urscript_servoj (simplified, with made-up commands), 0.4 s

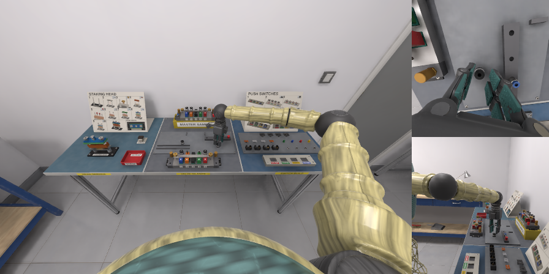R joints 90 45 79 98 -92 -79 -2, 775 -210 48, 1 0 -100, 82 -57 1, 33. Torso joints 690. Head -10 42. Camera 132 -14 687, 73 -13 -67, -17 -99 0
servoj([1.5651, 0.7886, 1.3848, 1.7138, -1.6097, -1.3813, -0.0391])
rq_move(181)
set_torso([0.690])
set_head([-0.1694, 0.7330])

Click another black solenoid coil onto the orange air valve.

servoj([1.5550, 0.7846, 1.3691, 1.7160, -1.6227, -1.3590, -0.0297])
